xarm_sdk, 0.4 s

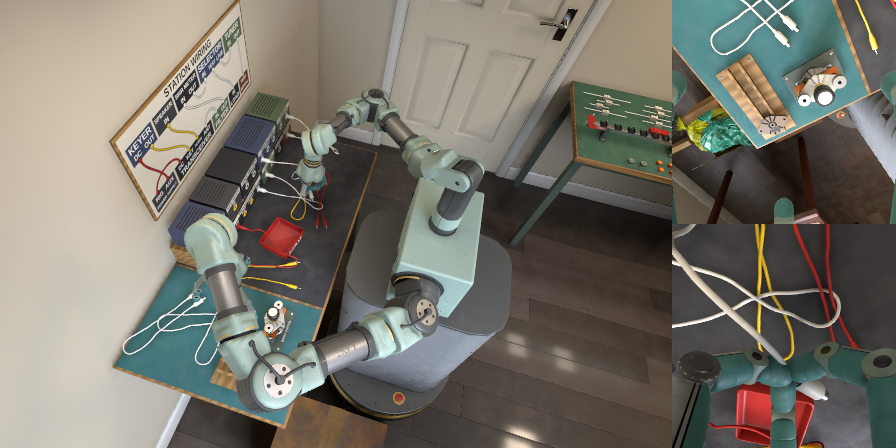R 450 -224 102, 11 0 -99, -84 54 -9, 0, tips 0 -2 130, 9 7 131, -7 4 130. L 458 281 311, 0 0 -100, 0 -100 0, 142, tips 0 82 147, 71 -41 147, -71 -41 147. Base. Camera 152 599 1190, 12 -55 -83, -95 -29 5
right.set_servo_cartesian([449.9, -223.7, 101.6, -174.7, 3.5, -122.5])
right.set_gripper_position(0)
right.move_thumb(0.0, -1.7, 130.2)
right.move_index(8.8, 6.5, 130.7)
right.move_middle(-7.5, 3.6, 130.0)
left.set_servo_cartesian([458.0, 281.4, 311.4, 179.9, 0.1, 0.1])
left.set_gripper_position(850)
left.move_thumb(0.0, 82.0, 146.6)
left.move_index(71.1, -41.0, 146.5)
left.move_middle(-71.1, -41.0, 146.5)
base.move(0.0, 0.0, 0.0)

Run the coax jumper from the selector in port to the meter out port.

right.set_servo_cartesian([475.3, -223.3, 109.7, -177.4, 9.6, -163.4])
right.set_gripper_position(51)
right.move_thumb(0.0, 12.0, 119.1)
right.move_index(-10.3, -6.3, 113.1)
right.move_middle(11.7, -6.4, 113.5)
left.set_servo_cartesian([457.9, 281.6, 310.1, 179.9, 0.1, 0.1])
